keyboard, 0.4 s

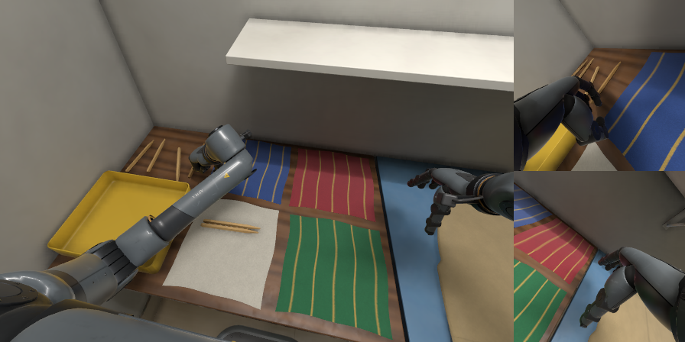R 370 441 268, 0 100 0, 21 0 98, 96, tips 17 -13 122, 29 106 123, 6 107 125, -18 107 121. L -147 571 471, 2 100 0, 82 -2 -57, 10, tips 17 -28 108, 26 -64 108, 6 -44 75, -13 -40 67. Base. Head 11 50. Camera 628, 0 77 64, 100 0 0

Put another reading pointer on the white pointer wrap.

L> a34 f7 w43 q14 x1
